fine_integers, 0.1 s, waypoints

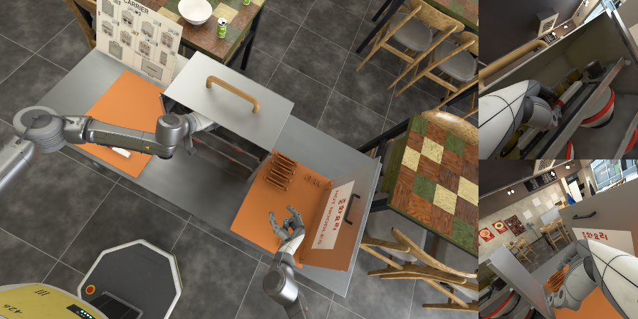R 605 -408 275, 63 62 -46, 70 -71 0, 31, tips 13 18 134, 16 84 136, 6 47 80, -11 44 71. L 796 -63 250, 40 -18 -90, -81 40 -44, 23, tips 23 -70 120, 26 -119 132, 6 -100 137, -11 -43 71. Base. Camera 382 -204 1077, 37 1 -93, 44 -88 17
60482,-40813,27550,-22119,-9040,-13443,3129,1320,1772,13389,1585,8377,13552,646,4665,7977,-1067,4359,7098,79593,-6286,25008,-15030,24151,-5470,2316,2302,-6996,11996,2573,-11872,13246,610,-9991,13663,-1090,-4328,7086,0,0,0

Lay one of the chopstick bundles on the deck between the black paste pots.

60491,-40720,27573,-22187,-9001,-13513,3156,1286,1777,13385,1577,8357,13552,624,4684,7939,-1067,4379,7061,79593,-6282,24983,-15057,24157,-5451,2165,2302,-6896,12046,2567,-11802,13302,639,-9997,13650,-1093,-4397,7043,0,68,-2
